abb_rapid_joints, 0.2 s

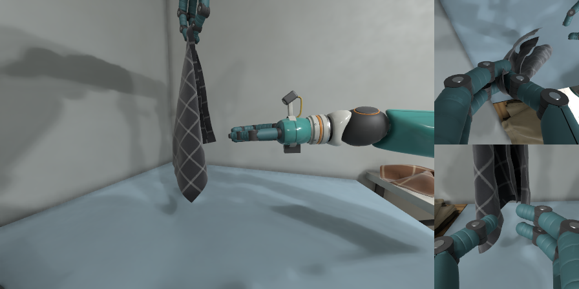R joints 48 63 -29 111 130 -26 29, 531 -85 172, 37 93 -9, 93 -37 -1, 19, tips 0 -18 144, 12 18 146, -12 18 146. L joints 149 32 -91 52 -72 102 -94, 571 15 408, 31 13 -94, -76 -57 -32, 0, tips 0 1 144, 12 -3 147, -12 -7 148. Torso joints 424. Base. Head -5 8. Camera 194 -8 197, 99 -9 -14, -9 -100 0
T_ROB_R: MoveAbsJ [48.2,63.1,-28.6,110.7,129.7,-26.0,28.6], vmax, fine, tool0;
T_ROB_R: g_MoveTo 19.3;
T_ROB_R: Set_thumb [0.0,-18.2,144.3];
T_ROB_R: Set_index [11.5,18.3,146.0];
T_ROB_R: Set_middle [-11.5,18.0,145.9];
T_ROB_L: MoveAbsJ [149.5,31.8,-90.7,52.2,-71.8,101.7,-93.7], vmax, fine, tool0;
T_ROB_L: g_MoveTo 0.0;
T_ROB_L: Set_thumb [0.0,0.6,144.5];
T_ROB_L: Set_index [11.5,-3.4,147.2];
T_ROB_L: Set_middle [-11.5,-7.3,147.6];
Set_torso [424.1];
Set_base [0.0,0.0,0.0];
Set_head [-5.0,8.0];

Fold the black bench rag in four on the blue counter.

T_ROB_R: MoveAbsJ [52.6,66.6,-36.8,114.4,127.0,-14.5,33.5], vmax, fine, tool0;
T_ROB_R: g_MoveTo 12.8;
T_ROB_R: Set_thumb [0.0,-13.2,143.1];
T_ROB_R: Set_index [11.5,13.8,144.8];
T_ROB_R: Set_middle [-11.5,13.5,144.7];
T_ROB_L: Set_thumb [0.0,-25.7,126.4];
T_ROB_L: Set_index [11.5,19.8,133.9];
T_ROB_L: Set_middle [-11.5,17.9,133.1];
